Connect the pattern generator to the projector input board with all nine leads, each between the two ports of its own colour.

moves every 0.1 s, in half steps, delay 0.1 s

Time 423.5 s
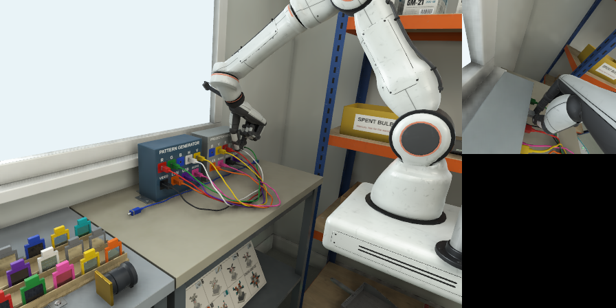C517 R512577521491599510578501563000t518556676i523576679m509564589r485561579l469560572e567457440

hold
hold
R494498503
R500498500t506516494i504481492m500500503r500499502l501499502
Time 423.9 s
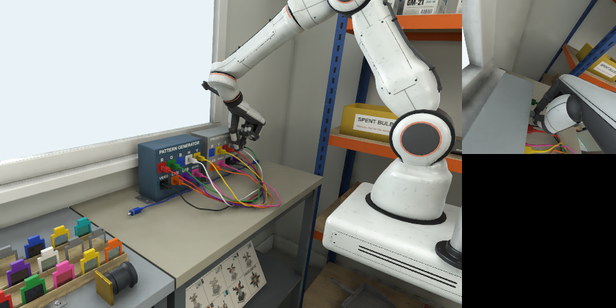C517 R512577522492599510580501561000t517556676i523576679m509564589r485561579l469560572e566458440

Rt505503498i501497497m500498510r500498505l501497506
R500498500t504493500i499508499m500499510r500497511l502495509
R503486497t503492501i498509499m500499512r500498507l501497509
R512472492t504492502i498509500
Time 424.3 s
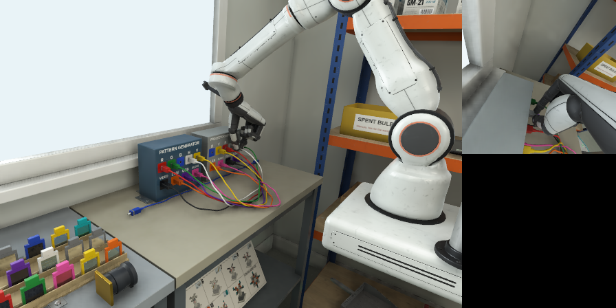C517 R512577521491599510579501561000t518554675i524578678m509562597r486558585l469556578e566458440

R526458487i499504501m500499505r500500503l500501504
R540450487500498500500t500499501
R559464511501492501500t499501500r500500503
R571490541503488503500i500499500r500500503l501500500
